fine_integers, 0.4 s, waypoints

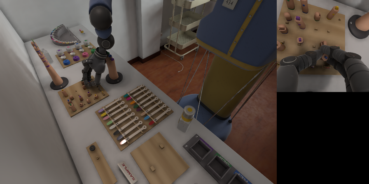R 809 -303 819, 52 -14 -84, 12 -96 24, 0, tips 0 -12 175, 15 2 174, -15 18 178. Base. Camera 853 332 1365, -32 -58 -75, -85 53 -5
80938,-30283,81877,28227,2725,7835,4,0,-1233,17503,1517,218,17410,-1517,1823,17823,0,0,0

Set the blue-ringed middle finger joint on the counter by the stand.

80942,-30279,82403,28228,2725,7835,0,0,1567,15903,1517,-1382,16510,-1517,-1337,16337,-2,0,2
